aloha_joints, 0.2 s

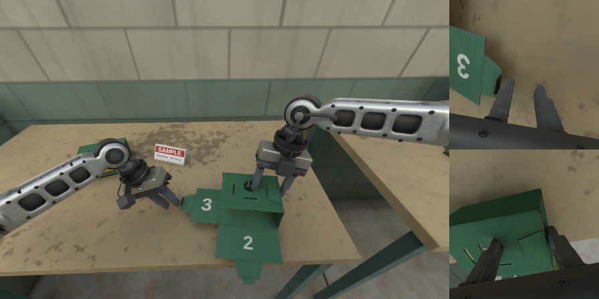R joints 92 33 -101 98 -76 75 63, 413 -78 119, -17 18 -97, -3 -98 -18, 61. L joints 31 53 -41 109 80 -79 39, 393 189 41, 0 -45 -89, -1 89 -45, 29. Torso joints 408. Base. Camera 124 8 490, 76 7 -65, 9 -100 0
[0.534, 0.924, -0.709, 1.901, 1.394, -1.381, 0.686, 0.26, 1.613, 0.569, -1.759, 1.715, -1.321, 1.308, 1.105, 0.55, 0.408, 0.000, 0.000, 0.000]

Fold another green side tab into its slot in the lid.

[0.463, 0.912, -0.668, 1.857, 1.487, -1.284, 0.586, 0.26, 1.609, 0.566, -1.759, 1.708, -1.318, 1.311, 1.101, 0.47, 0.408, 0.000, 0.000, 0.000]
